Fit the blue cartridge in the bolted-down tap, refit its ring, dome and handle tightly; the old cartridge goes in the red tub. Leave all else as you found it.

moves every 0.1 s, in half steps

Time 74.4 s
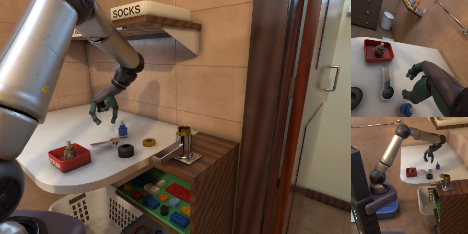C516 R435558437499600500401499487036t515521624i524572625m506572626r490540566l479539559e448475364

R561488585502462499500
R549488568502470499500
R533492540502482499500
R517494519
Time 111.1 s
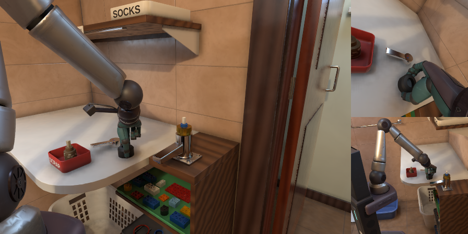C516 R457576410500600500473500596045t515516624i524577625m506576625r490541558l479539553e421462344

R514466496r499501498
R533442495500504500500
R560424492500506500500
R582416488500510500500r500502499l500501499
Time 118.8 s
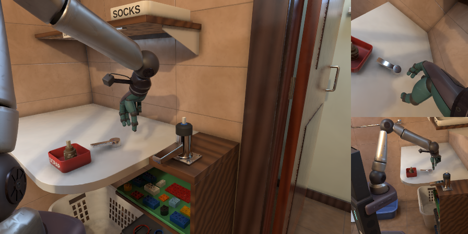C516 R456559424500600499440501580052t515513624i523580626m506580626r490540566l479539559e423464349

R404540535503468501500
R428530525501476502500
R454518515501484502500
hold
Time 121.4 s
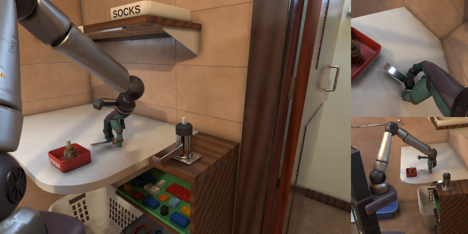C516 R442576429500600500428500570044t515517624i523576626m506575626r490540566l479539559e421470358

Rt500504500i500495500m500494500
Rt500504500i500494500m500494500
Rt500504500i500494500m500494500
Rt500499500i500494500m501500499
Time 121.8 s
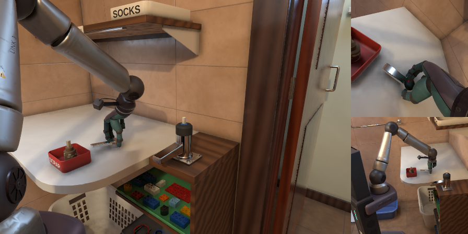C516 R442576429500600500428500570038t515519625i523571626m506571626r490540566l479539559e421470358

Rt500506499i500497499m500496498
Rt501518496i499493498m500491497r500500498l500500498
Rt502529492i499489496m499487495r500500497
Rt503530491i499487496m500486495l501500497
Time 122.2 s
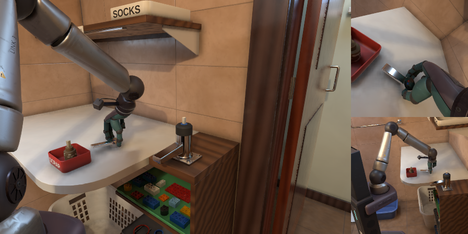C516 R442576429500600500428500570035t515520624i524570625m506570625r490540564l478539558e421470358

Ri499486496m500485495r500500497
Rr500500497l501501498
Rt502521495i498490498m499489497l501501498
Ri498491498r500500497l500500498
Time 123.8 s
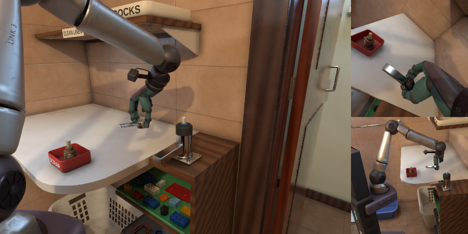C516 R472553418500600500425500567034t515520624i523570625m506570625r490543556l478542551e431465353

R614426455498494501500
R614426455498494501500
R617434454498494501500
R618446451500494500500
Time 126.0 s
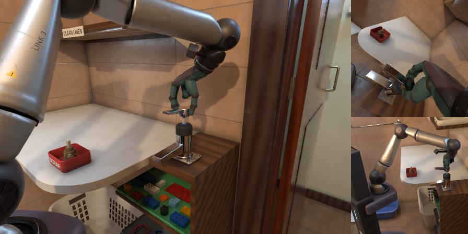C516 R505540405500600500422500562034t515521624i523570625m506570625r490543556l478542551e450470357

R497510499501502502500
R497516499
R497518499
R498518496
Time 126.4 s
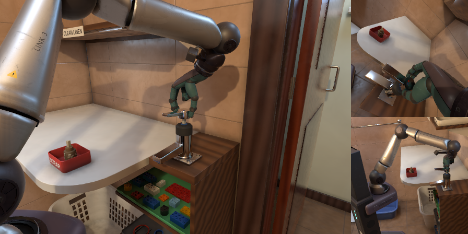C516 R505542405499600500422499563034t515521624i523570625m506570625r490543556l478542551e451471358

R498518496502500499500
R499514498
hold
hold
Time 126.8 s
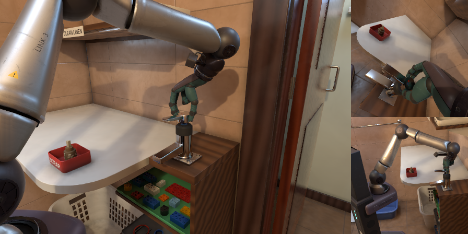C516 R505545405499600501422499563034t515521624i523570625m506570625r490543556l478542551e451471358

hold
R499508498t502534488i498484495m500483494
R499518498t504544481i498478493m499478491
R499526498t504546480i498477493
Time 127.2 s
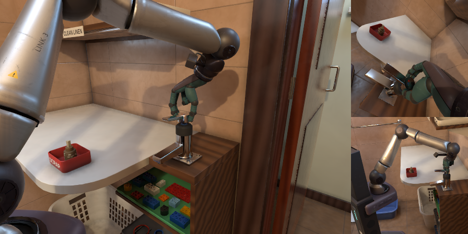C516 R505545405500600501422499563033t515521624i524570625m505570625r490543556l478542551e451471358

R499534498t505546479i497476492m499476490
Rt505546480m500475489
R500532500
hold
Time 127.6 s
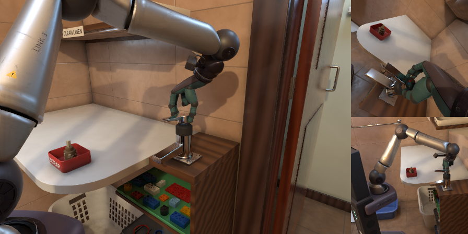C516 R505546405500600502422499563033t515521624i524568625m505569624r490543556l478542551e451471358

hold
R501518502t505544481i497478493m501477491
R501508502t504540484i497480494m501479492
R500498500t503537487i497482495m500481494
R500490500t503535488i497483495m499482494
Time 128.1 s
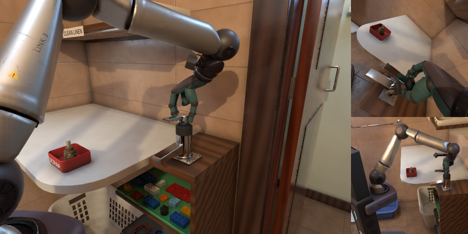C516 R505545405500600501422499563033t516521624i524569625m505569625r490543556l478542551e451471358

R500490500t502534489i497484495
R500490500t502533490i498484496m500483494
Rt502532490i498485496
Rm500484494
Rt502532490i497486496
Rt502531490
R501494497
R502498499t502531491
Rt501516497i499493499m500492498
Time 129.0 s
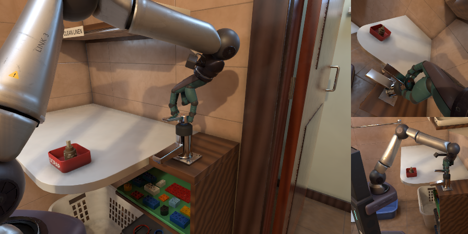C516 R505545405499600501422499563034t516520624i524568625m505569625r490543556l478542551e451471358

R502500499t500499500i500499500m500499500
Rt500498500i500502500m500502500
Rt500496500i500504500m500504500
Rt500495500i499508500m500508500r500499502l500499501
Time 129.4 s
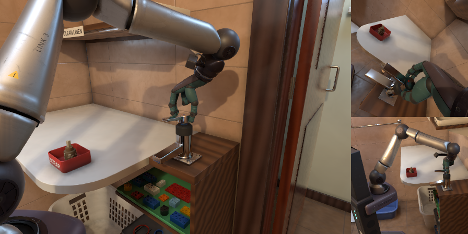C516 R505545405499600501422499563040t516517625i525572626m505572626r490543556l478542551e451471358

Rt499496500i499508500m501507500r500496504l501497503
Rt499500500i499504500m501504500r500499505l500499504
Rm501500500r500499503l500499503
R499486498t500494500i500507500m500507500r500501505l500501504
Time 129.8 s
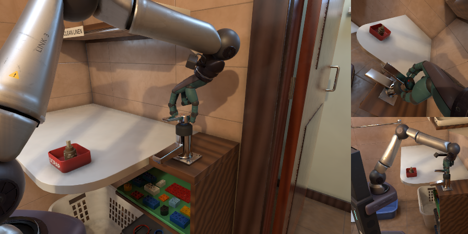C516 R505545405499600501422499563047t515515625i524578626m506578626r490541561l478540555e451471358

R499464498t500493500l501499505
R497438493
R491420484r500500502
R480410469
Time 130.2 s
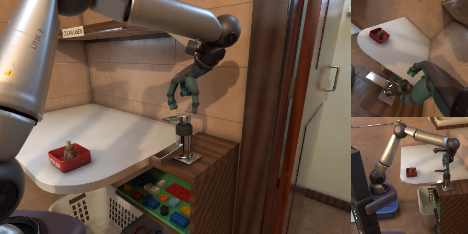C516 R504536404499600501422499563061t515508625i524585626m506585626r490541565l479539559e450469356

R469402454r500499501
R463406449r500499501
R466422452
R474446465
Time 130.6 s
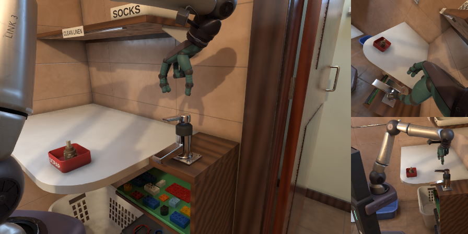C516 R499522396500600501422499563062t515508625i524585626m506585626r490540566l479539559e444463347

R487470480
hold
hold
hold
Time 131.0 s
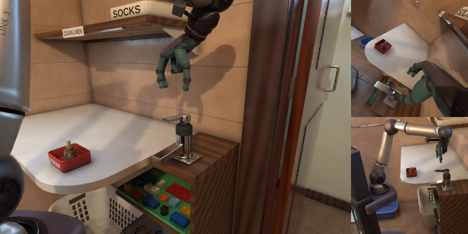C516 R498519395499600501422499563062t515508625i524585626m506585626r490540566l479539559e443461344

hold
hold
hold
hold
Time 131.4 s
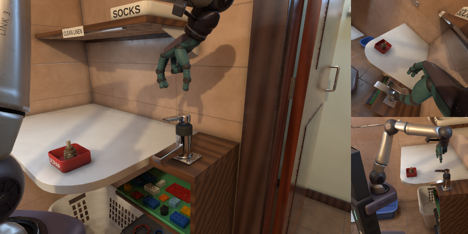C516 R498519395499600501422499563062t515508625i524585626m506585626r490540566l479539559e443461344

hold
hold
hold
hold
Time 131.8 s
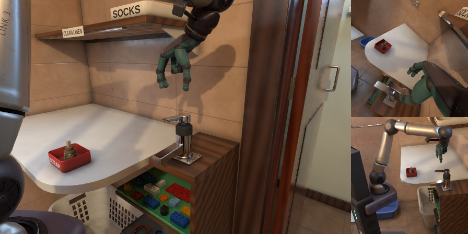C516 R498519395499600501422499563062t515508625i524585626m506585626r490540566l479539559e443461344

done
